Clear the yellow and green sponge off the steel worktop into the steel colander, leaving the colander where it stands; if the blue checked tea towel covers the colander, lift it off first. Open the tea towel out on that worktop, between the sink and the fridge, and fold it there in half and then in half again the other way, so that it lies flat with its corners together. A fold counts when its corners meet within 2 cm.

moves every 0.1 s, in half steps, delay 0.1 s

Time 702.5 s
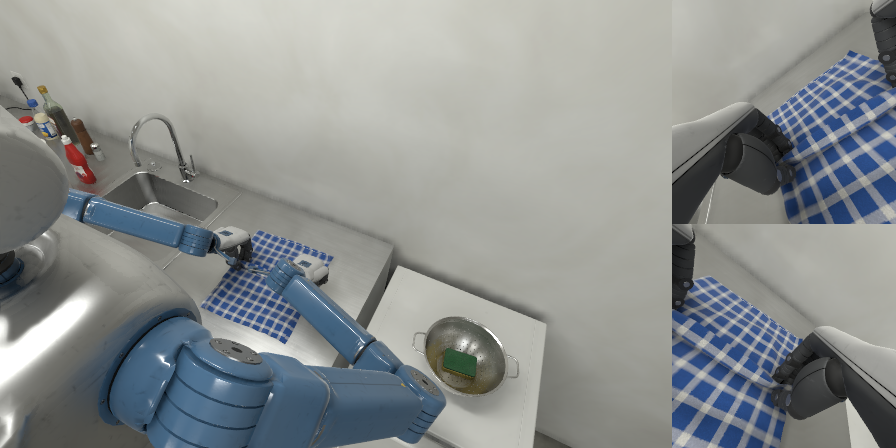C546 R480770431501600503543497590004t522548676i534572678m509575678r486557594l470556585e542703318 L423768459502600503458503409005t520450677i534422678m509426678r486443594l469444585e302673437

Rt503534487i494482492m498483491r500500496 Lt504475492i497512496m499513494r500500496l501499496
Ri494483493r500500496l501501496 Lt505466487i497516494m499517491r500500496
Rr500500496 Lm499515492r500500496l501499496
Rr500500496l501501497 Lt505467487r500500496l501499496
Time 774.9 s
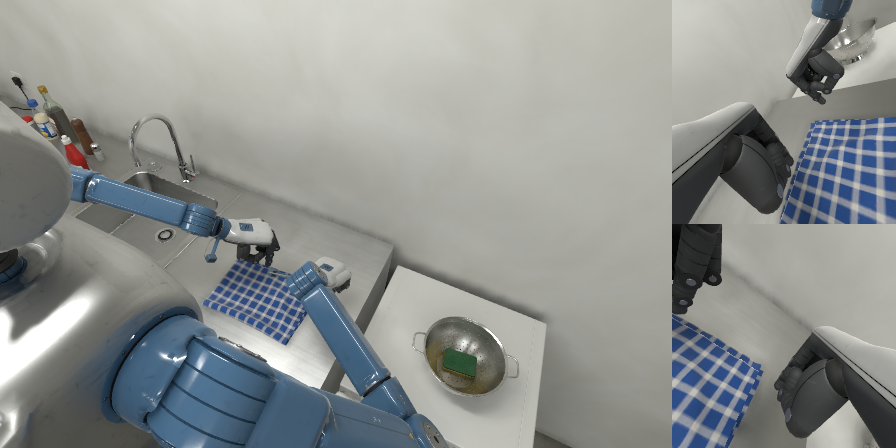C546 R496758419501600502545497589000t530562614i525568677m509562606r486557594l469555585e542707295 L450747444517598505407518469000t530438614i524432677m509438605r485442594l469445585e305662445

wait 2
R500498496 L500498496
L502498496
L502498496
hold
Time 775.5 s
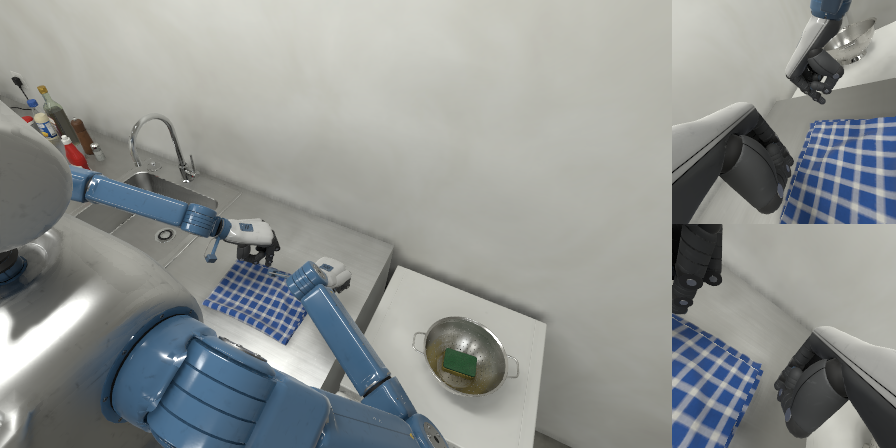C546 R496758419501600502545498589000t530562614i525568677m509562606r486557594l469555585e542707295 L450747444517598505406518469000t530438614i524432677m509438605r485442594l469445585e305662445

hold
R498500502502500502500 L506502494500506498500
R496504506502500506500 L514506491500514494500
R496508508504500508500e502498502 L523510489500522490500
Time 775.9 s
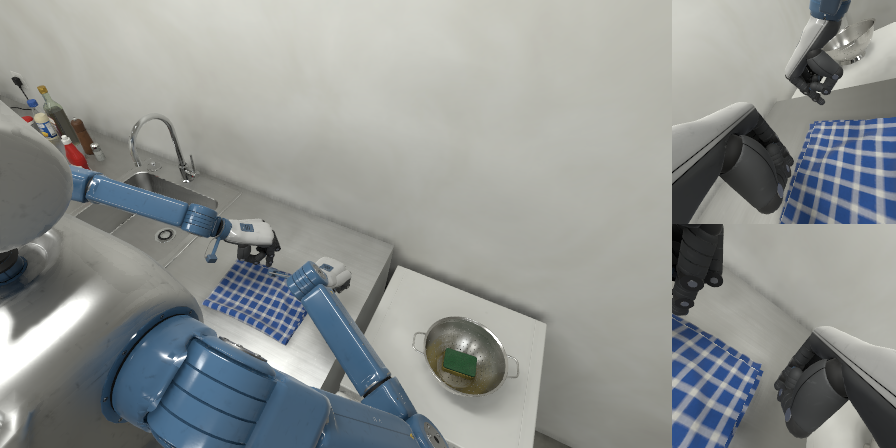C546 R496759420500600503545497589000t530562614i525568677m509562606r486557594l469555585e542707295 L451747443518598505406519472000t530438614i524432677m509438605r485442594l469445585e306662446

R498508510504500508500 L531512486499528486500
R498508510504500510500 L537514486499530484500
R496508510506500510500 L539516484497532484500
R494510508506500510500 L539516484497532484500
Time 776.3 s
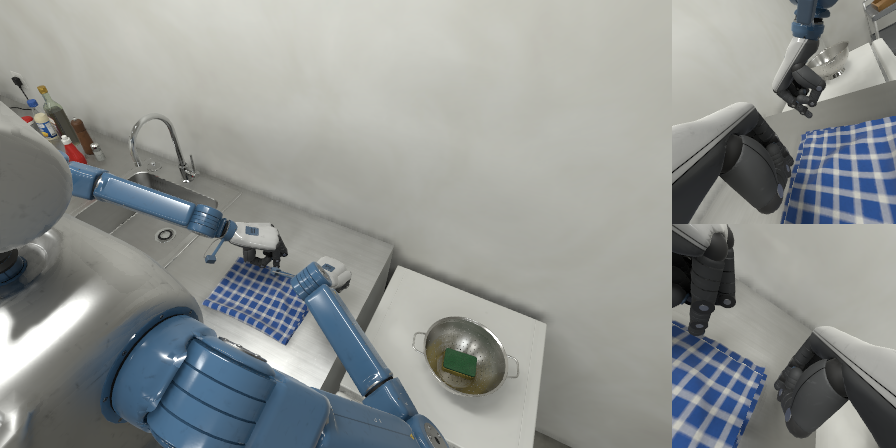C546 R495761423493600505545498589000t530562614i525568677m509562606r486557594l469555585e542707294 L459751440528596500404528492000t530438614i524432677m509438605r485442594l469445585e313658450

R496510508506500510500 L539514486497532484500
R496510510506500510500 L537516486497534484500
R496508510506500508500 L537516488497534484500
R496508508504500508500 L539516488499532486500
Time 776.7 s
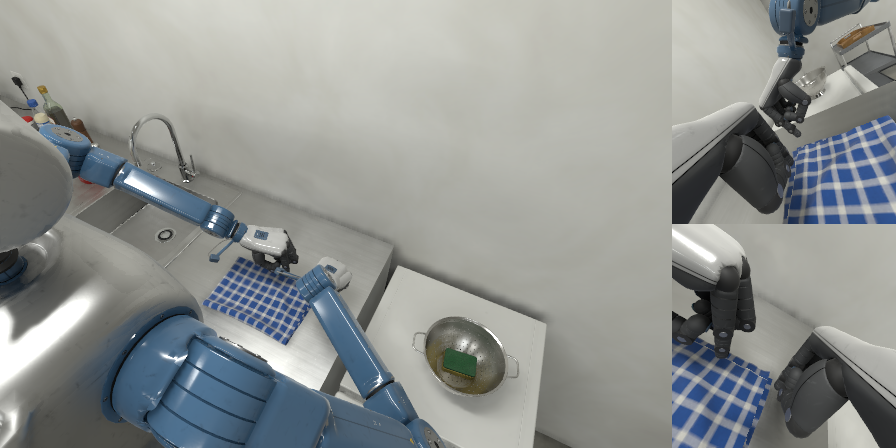C546 R494763425487599509545498589000t530562614i525568677m509562606r486557594l469555585e541708293 L467754438537593492408538512000t530438614i524432677m509438605r485442594l469445585e326650457

R496508506504500508500 L537516486499532488500
R496508504 L533516486497530488500
R498510502 L529516489497526488500
R498510500 L523518489500518492500
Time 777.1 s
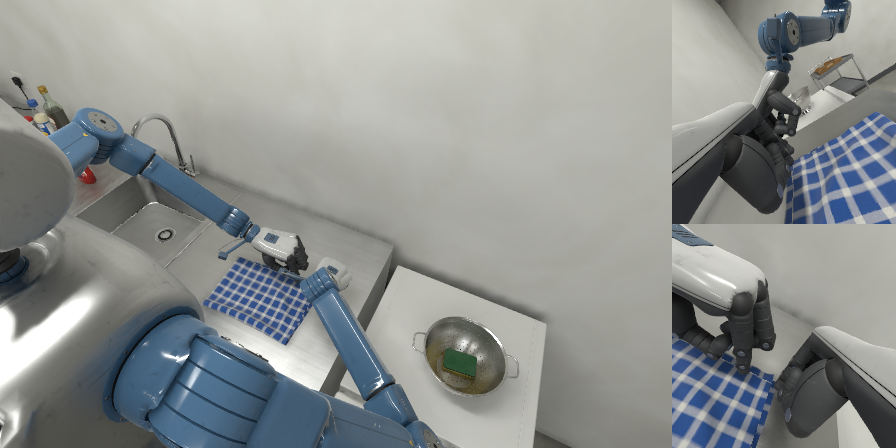C546 R493766427483598511545498589000t530562614i525568677m509562606r486557594l469555585e540709292 L476758435544588480419548534000t530438614i524432677m509438605r485442594l469445585e350643462

R498512498 L520520489500510498500
R498512498 L516524489
R498512498 L514526489500500500500
R498510500 L508524492
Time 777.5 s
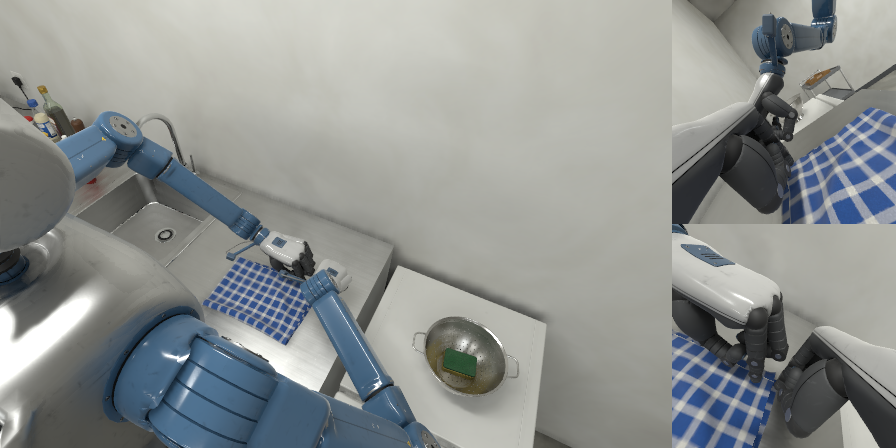C546 R493768427483598511545498589000t530562614i525568677m509562606r486557594l469555585e540709291 L480762433544587477423550539000t530438614i524432677m509438605r485442594l469445585e357646461

R498510500 L504520496
R498510500 L500516498
R500510498 L498516498
L500510500
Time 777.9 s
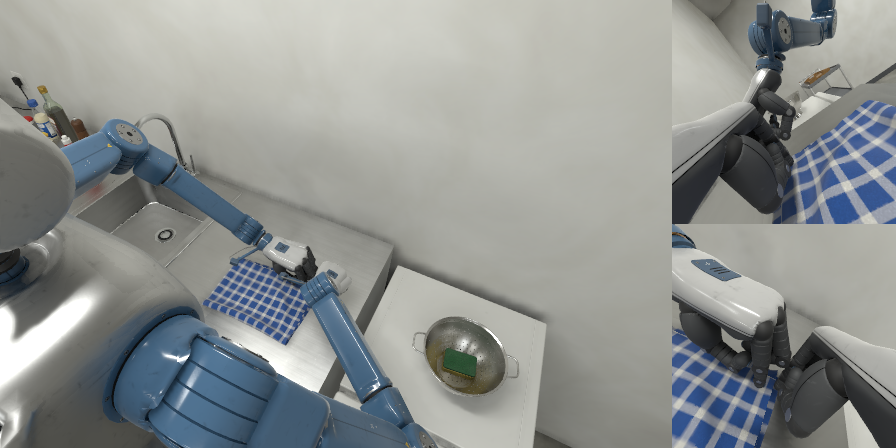C546 R493771428483598512545497589000t530562614i525567677m509562606r486557594l469555585e539710291 L482767432544586477423550539000t530438614i524432677m509438605r485442594l469445585e359651460

L502502504
L502498506
Ri499502500 L504498506
L504498506
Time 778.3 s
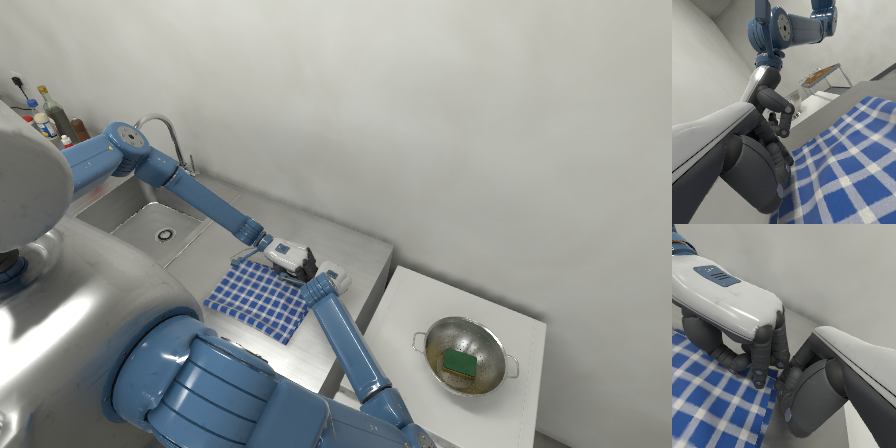C546 R493771428483598512545497589000t530562614i525567677m509562606r486557594l469555585e539710291 L482768433545586477423550539000t530438614i524432677m509438605r485442594l469445585e359651459

Ri499502501 L504498504i500499500
R498506496i500499500 L502498504
L502498504e516498499
Ri499502501 Li500501500e516498499
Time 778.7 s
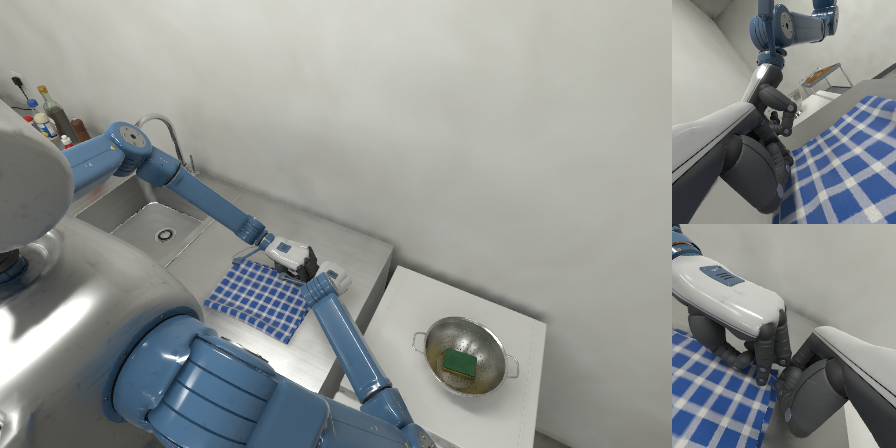C546 R493771428483598512545497589000t530562614i525567676m509562606r486557594l469555585e539710291 L483768434545586477423550539000t530438614i525432677m509438605r485442594l469445585e361651459

Li500503499
Ri499503501 Li500501500
Ri499504501 Li500499500
hold
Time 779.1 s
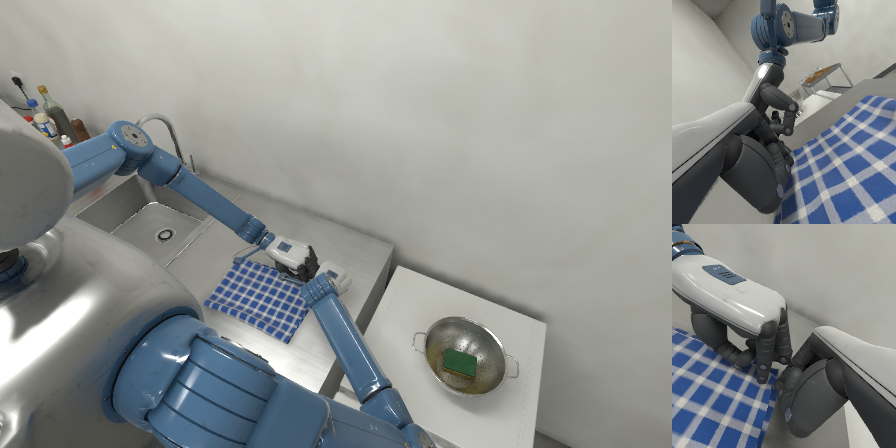C546 R493771428483598512545497589000t530562614i525566676m509562606r486557594l469555585e538710291 L484768435545586477423550539000t530438614i525433676m509438605r485442594l469445585e362651459

Ri499504501
Ri499505502 L498500500i499497501
Ri499506502
Li499496501
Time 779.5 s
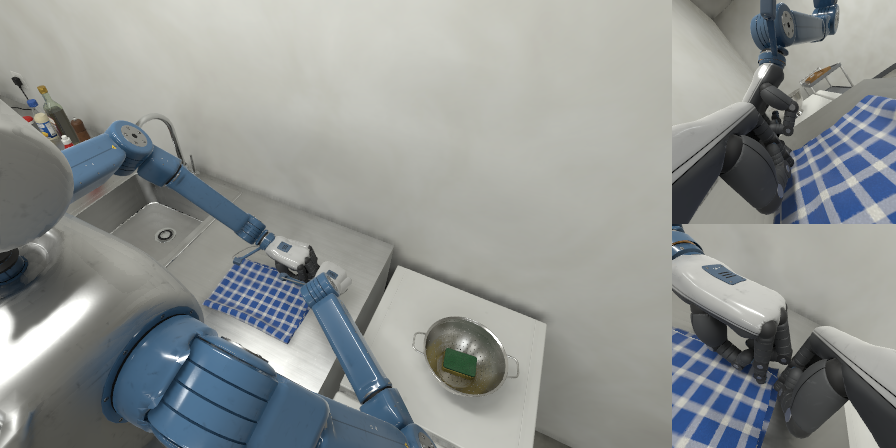C546 R493771428483598512545497589000t530562614i525566676m509562606r486557594l469555585e538710291 L484768435545586477423550539000t530438614i525434676m509438605r485442594l469445585e362651459

hold
Ri499505502
Li499495501
L500498500
Ri499506502 L500498502i499494502
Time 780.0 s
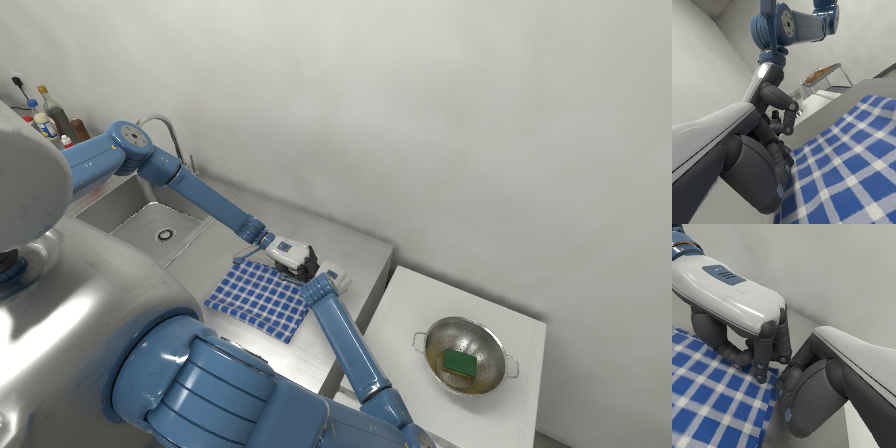C546 R493771428482598512545497589000t530562614i525567677m509562606r486557594l469555585e538710291 L484768435545586477423550539000t530438614i525433676m509438605r485442594l469445585e362651459

L500500504
L502500504
L502498504
L502498504i500499500
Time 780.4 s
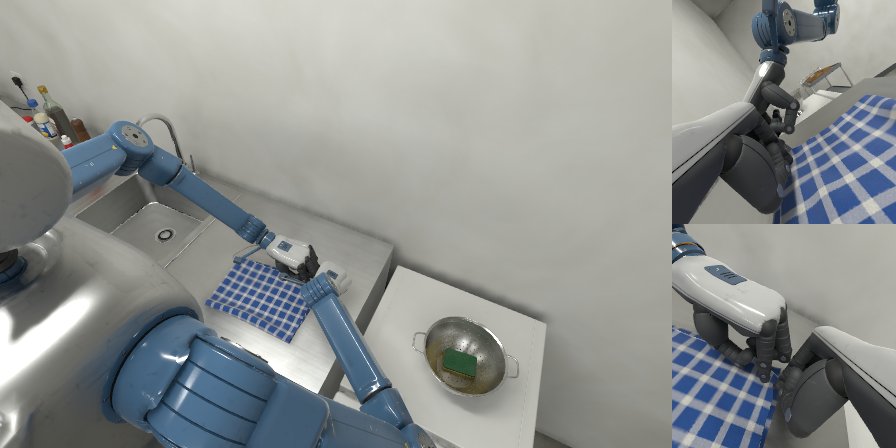C546 R493771428483598512545497589000t530562614i524567677m509562606r486557594l469555585e539710291 L484768436545586477423550539000t530438614i524429678m509438605r485442594l469445585e362651459

R500502498i499506502 L500490504i500501500
R498496498 L498476502i500502499
R498490498 L494464500i500503499
R498484498 L492458500
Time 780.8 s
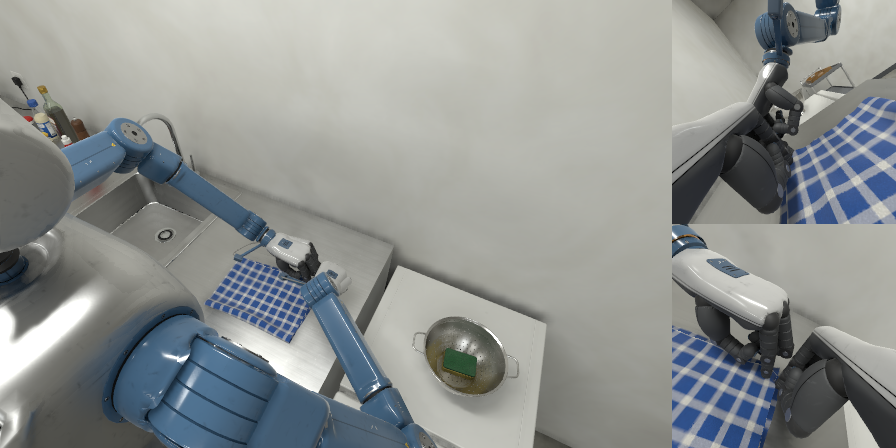C546 R493770427482598512545497589000t530562614i524572678m509562606r486557594l469555585e539710291 L484765437545587477423550539000t530438614i524430677m509438605r485442594l469445585e362649460

R500480498i500499500e510492510 L490458500500498500500i500503499
R498480498i501496499 L484464501500494502500i500501500
R498482498i501496499 L476472503500488506500
R498482496 L468476504500478510500
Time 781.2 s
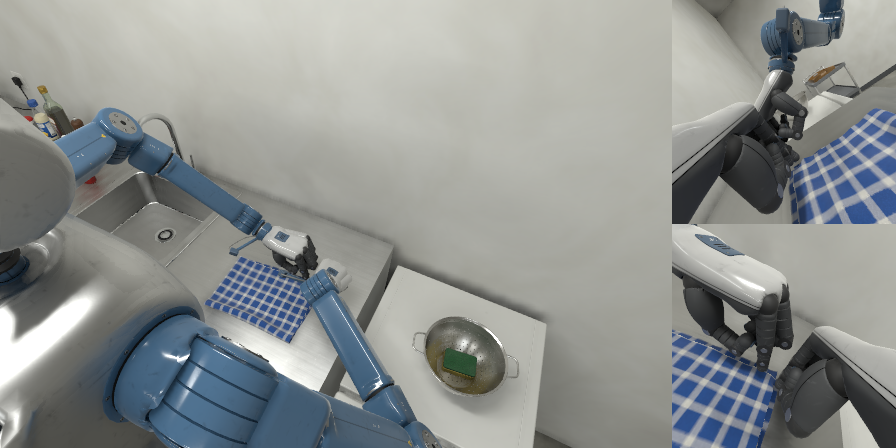C546 R493767427483598512545497589000t530562614i524570678m509562606r486557594l469555585e540709292 L482758437544587479421549537000t530438614i524432677m509438605r485442594l469445585e357643462

R500482494 L460480504501472512500
R500484494i500499500 L454482504501470514500
R498484492498500498500 L452482504501468514500
R500484490496500494500 L452482504501468514500
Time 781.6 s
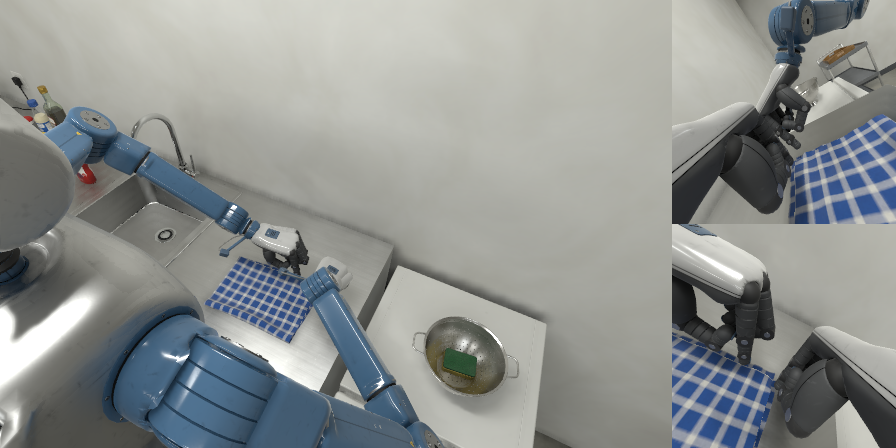C546 R493763426483598511545498589000t530562614i525568677m509562606r486557594l469555585e541708291 L472754439538592489409539516000t530438614i524432677m509438605r485442594l469445585e335644460

R501486488496500490500 L452484502503468514500
R503488486495500488500 L454482504503468514500
R503488484493500488500 L452484506503468514500
R505488484493500488500 L454484506503468514500
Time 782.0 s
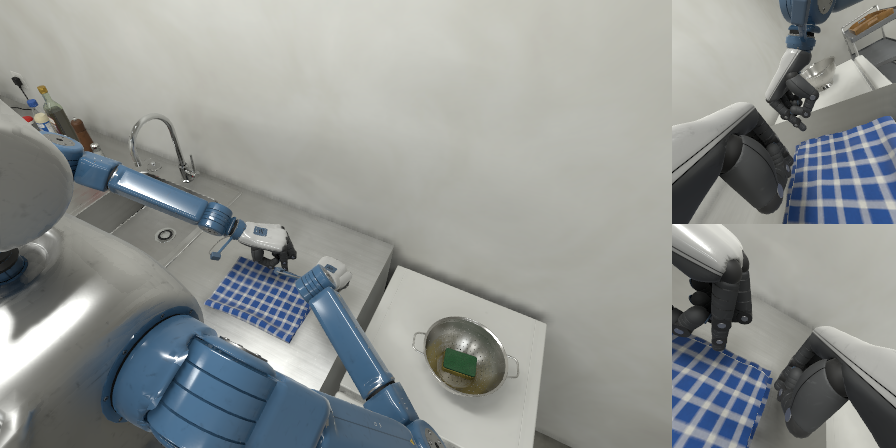C546 R494761424490599509545497589000t530562614i525568677m509562606r486557594l469555585e542707292 L463751441530595497405530497000t530438614i524432677m509438605r485442594l469445585e318655453

R505488484493500488500 L458486506503470512500
R503488482493500488500 L462484506503470512500
R503490484494500490500 L466488506503474512500
R503494488496500492500 L476490501502482508500
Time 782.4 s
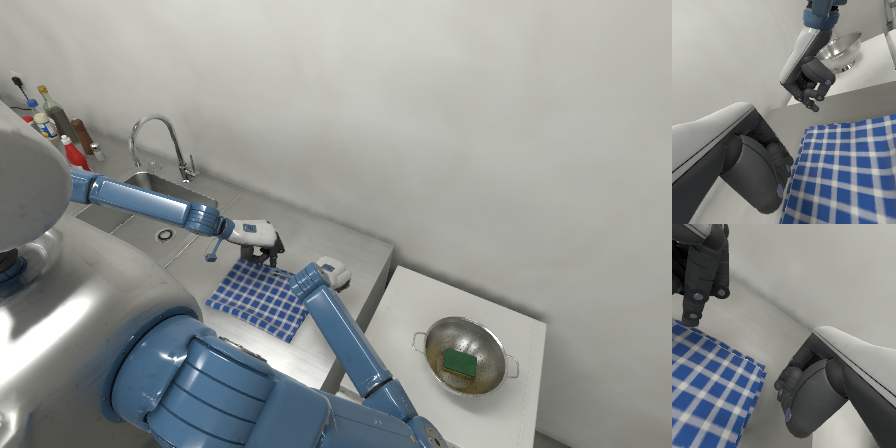C546 R496759420498600504545497589000t530562614i525568677m509562606r486557594l469555585e542707294 L453748443520598503405521475000t530438614i524432677m509438605r485442594l469445585e306664445

R502496492496500494500 L488494501502490504500
hold
L500500498500500502500
R500498498
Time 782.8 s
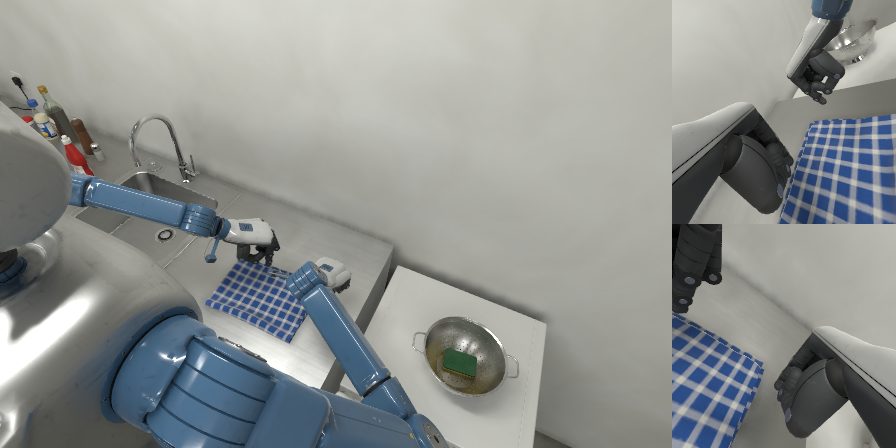C546 R496758419501600502545498589000t530562614i525568677m509562606r486557594l469555585e542707295 L450747444517598505407518469000t530438614i524432677m509438605r485442594l469445585e304665443

hold
R496500504
R493504518
R489510531e488508535
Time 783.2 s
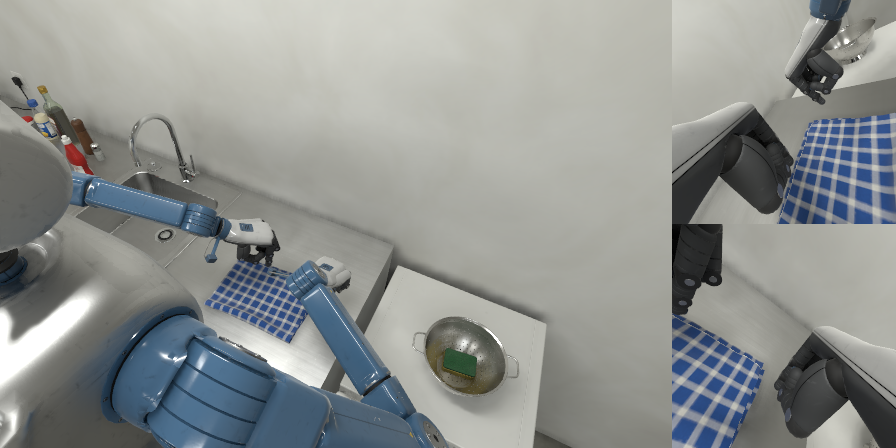C546 R496759420501600502545498589000t530562614i525568677m509562606r486557594l469555585e542707295 L450747444517598505406518469000t530438614i524432677m509438605r485442594l469445585e304665443

R490512537e486508539 L500498498
R488514539e482510539
R488512539e480510539
R488512539e480510537
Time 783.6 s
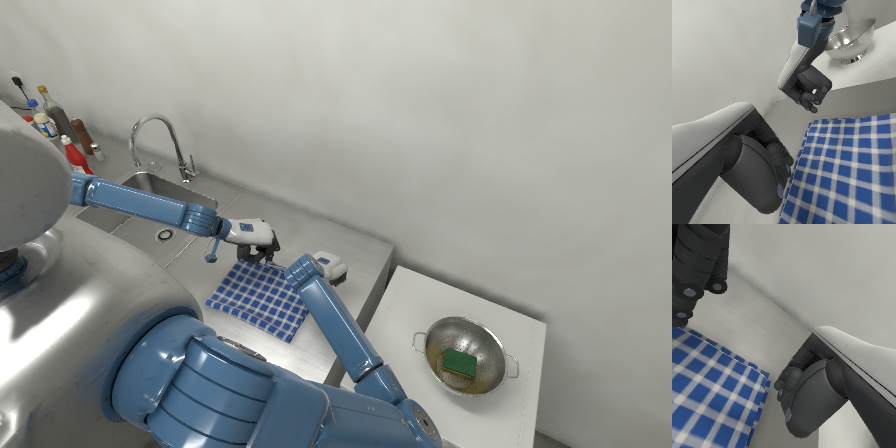C546 R494762428501600501545498589000t530562614i525568677m509562606r486557594l469555585e538709302 L450747444517598505406518469000t530438614i524432677m509438605r485442594l469445585e304665443

R490514535e480510535
R491516528e483508527
R495516516e489506515
R496518506e492504504
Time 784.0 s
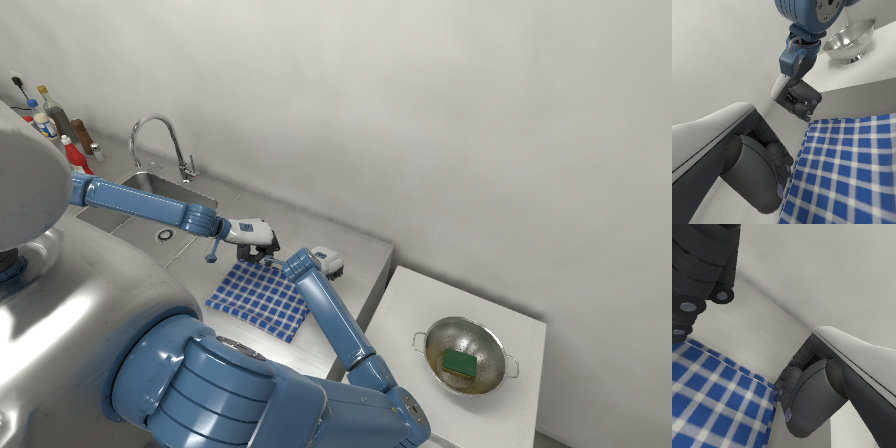C546 R492765436501600501545498589000t530562614i525568677m509562606r486557594l469555585e534711309 L450747444517598505406518469000t530438614i524432677m509438605r485442594l469445585e304665443

R500520498
R502520496
R500520496
R502514498
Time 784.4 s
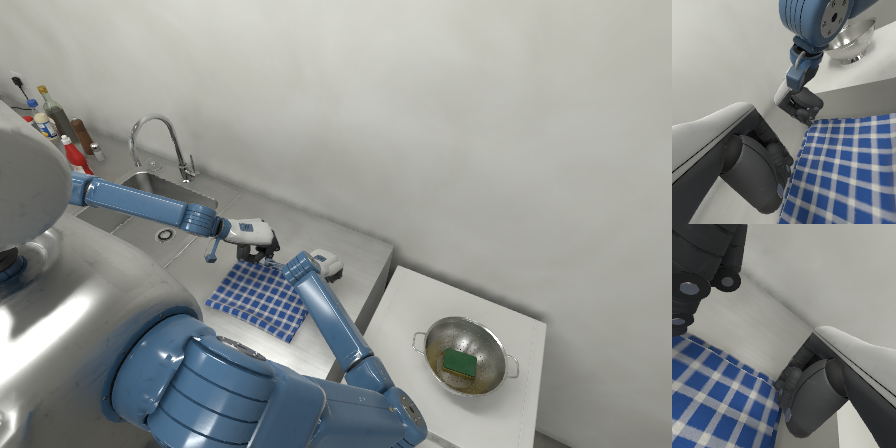C546 R491770436501600502545498589000t530562614i525568677m509562606r486557594l469555585e533712309 L450747444517598505406518469000t530438614i524432677m509438605r485442594l469445585e304665443

R506506496
R508504492i499500500
R508504492i499500500
R510504492i500501500
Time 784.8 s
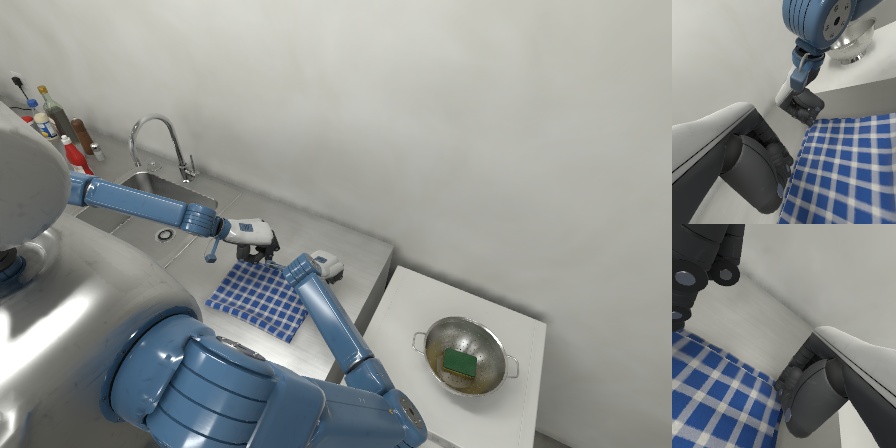C546 R492771436501600502545497589000t530562614i525566676m509562606r486557594l469555585e533712308 L450747444517598505406518469000t530438614i524432677m509438605r485442594l469445585e304665443

R510504492i499503501
R510504490
R508502490
R508504492i499505502
